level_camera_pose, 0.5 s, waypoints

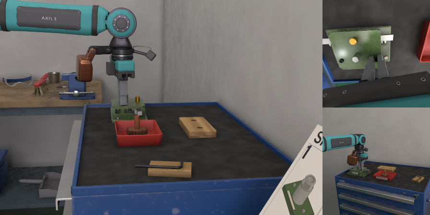R -110 258 1197, 0 100 0, 31 0 -95, 9. Camera 1277, 0 23 97, 100 -1 0
R472564549500600500531500405009

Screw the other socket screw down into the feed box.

R472564549500600500586500448021
